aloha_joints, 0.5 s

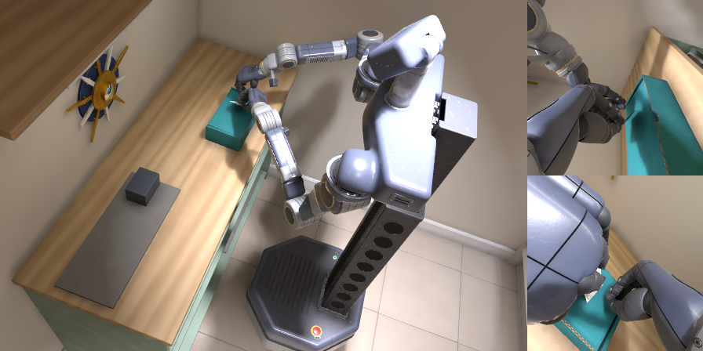R joints 78 78 -101 104 58 -46 22, 500 -320 109, 6 -6 -100, 97 22 5, 0, tips 13 43 123, 22 51 125, 4 53 126, -12 51 122, -28 53 110. L joints -51 27 5 83 12 -45 -54, 468 -243 127, 62 -25 -74, -2 94 -33, 0, tips 13 -46 123, 22 -51 126, 4 -51 126, -12 -47 122, -27 -49 109. Torso joints 583. Base. Camera 192 903 1234, 8 -62 -78, -94 -31 14
[-0.883, 0.478, 0.082, 1.454, 0.207, -0.783, -0.942, 0.00, 0.013, -0.046, 0.123, 0.022, -0.051, 0.126, 0.004, -0.051, 0.126, -0.012, -0.047, 0.122, -0.027, -0.049, 0.109, 1.358, 1.369, -1.762, 1.810, 1.008, -0.795, 0.389, 0.00, 0.013, 0.043, 0.123, 0.022, 0.051, 0.125, 0.004, 0.053, 0.126, -0.012, 0.051, 0.122, -0.028, 0.053, 0.110, 0.583, 0.000, 0.000, 0.000]

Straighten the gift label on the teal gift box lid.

[-0.898, 0.483, 0.090, 1.453, 0.162, -0.792, -0.890, 0.00, 0.017, -0.061, 0.115, 0.020, -0.040, 0.120, 0.004, -0.046, 0.123, -0.012, -0.047, 0.122, -0.027, -0.049, 0.109, 1.358, 1.369, -1.761, 1.810, 1.008, -0.795, 0.390, 0.00, 0.015, 0.045, 0.122, 0.022, 0.049, 0.125, 0.004, 0.052, 0.125, -0.012, 0.051, 0.122, -0.028, 0.053, 0.110, 0.583, 0.000, 0.000, 0.000]
